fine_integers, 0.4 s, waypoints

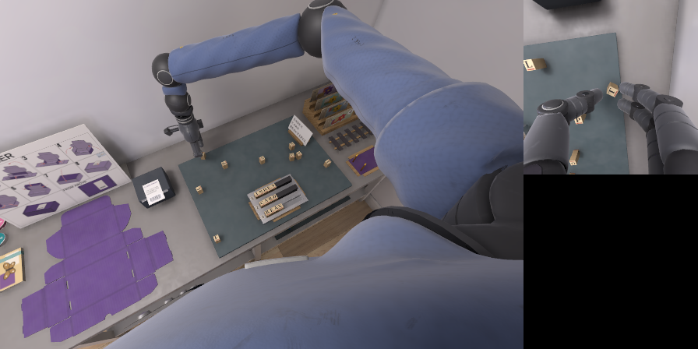R 746 36 91, 0 -1 -100, 100 -2 0, 25, tips 0 -24 177, 15 23 178, -15 23 178. Head -19 60. Camera 122 -25 896, 46 -16 -87, -33 -95 0
74599,3589,9082,22395,21980,-79,2457,0,-2425,17655,1517,2287,17777,-1517,2277,17828,-3310,10553

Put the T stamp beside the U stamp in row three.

74832,3339,7671,22360,22007,-45,2448,0,-2454,17644,1517,2295,17772,-1517,2210,17827,-3315,10525
